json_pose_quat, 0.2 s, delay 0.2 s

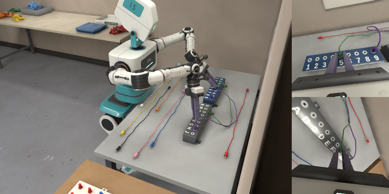R 532 -215 97, 23 -24 -94, 67 -67 33, 14. L 535 215 73, 73 1 -69, 0 -100 -1, 23. Base. Camera 817 -1352 923, -39 76 -52, 89 45 -2
{"right": {"position": [0.532, -0.215, 0.097], "rotation": [0.156, 0.910, 0.378, 0.061], "gripper": 0.014}, "left": {"position": [0.535, 0.215, 0.073], "rotation": [0.004, -0.918, 0.000, -0.396], "gripper": 0.023}, "base": [0.000, 0.000, 0.000]}

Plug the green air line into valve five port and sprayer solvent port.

{"right": {"position": [0.531, -0.211, 0.094], "rotation": [0.196, 0.860, 0.471, -0.035], "gripper": 0.008}}
